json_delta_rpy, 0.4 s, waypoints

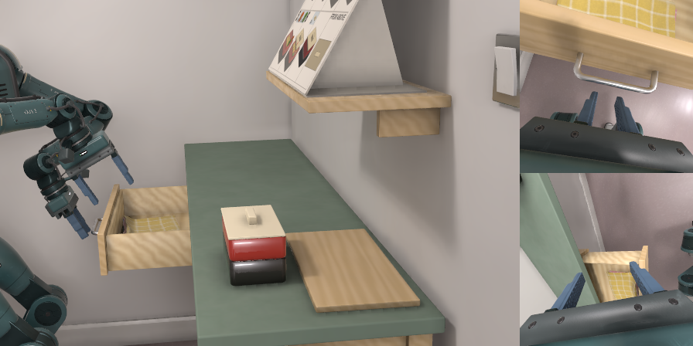R 386 -270 886, 47 8 -88, -88 5 -47, 80. L 290 7 701, 47 -2 -88, -5 -100 0, 32. Base. Camera 478 -1768 1281, 16 96 -24, 99 -17 -2

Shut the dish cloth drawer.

{"right": {"position": {"x": 0.1, "y": 0.1, "z": -0.1}}, "left": {"position": {"x": 10.6, "y": -0.5, "z": 0.2}, "rotation": {"roll": 0.0, "pitch": 0.0, "yaw": 0.1}}, "base": {"forward": 0.1, "left": 0.0, "turn_left": 0.0}}
